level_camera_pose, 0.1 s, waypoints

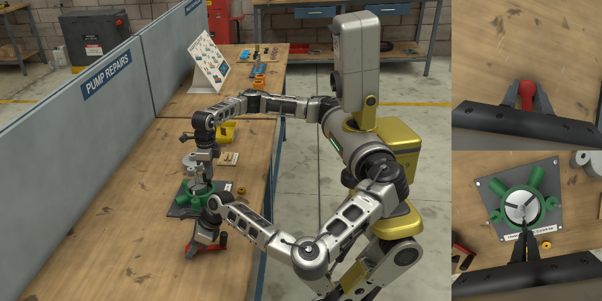R -116 763 1117, 1 100 0, 19 0 98, 5. L -177 858 856, -53 85 0, 4 3 100, 31. Base. Camera 1725, -4 51 86, 100 8 0
R471691529501600500519500598005 L456715464447585500504503600031 B500500500

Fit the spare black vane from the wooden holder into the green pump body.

R471692530500600500521500598000 L456714464448585500504503600021
